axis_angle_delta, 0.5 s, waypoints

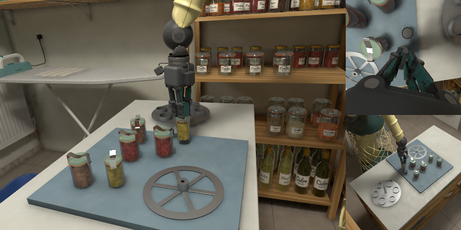R 645 -249 131, 1 0 -100, -67 -74 -1, 13. Base. Camera 614 481 410, 7 -93 -37, -100 -6 -6

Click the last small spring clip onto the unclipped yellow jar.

position: 0.0 0.0 -1.3; gripper: 2.4
base: 0.0 0.0 0.0
